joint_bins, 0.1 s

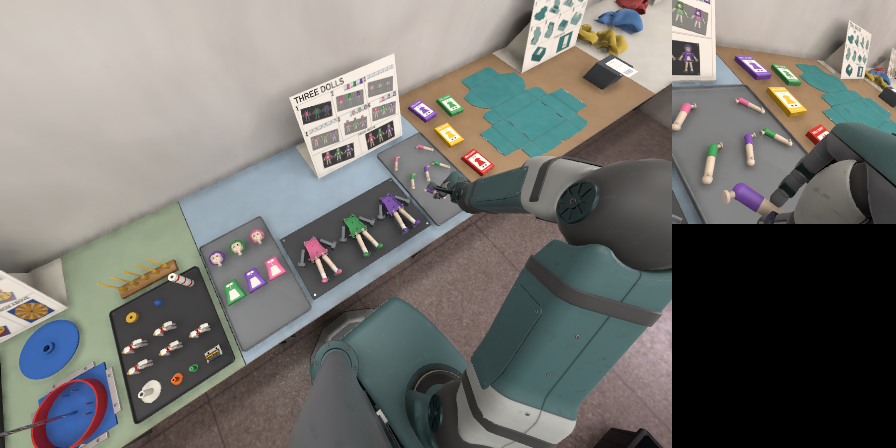R joints -36 37 115 -13 20, 499 355 913, -5 22 -97, 94 35 3, 3, tips 16 34 125, 16 59 126, 6 44 68. Torso joints 673. Base. Head 53 66. Camera -24 220 1601, 24 33 -91, 80 -60 0

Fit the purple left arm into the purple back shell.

121 131 129 121 127 0 128 128 128 128 128 128 128 128 128 128 128 128 128 128 128
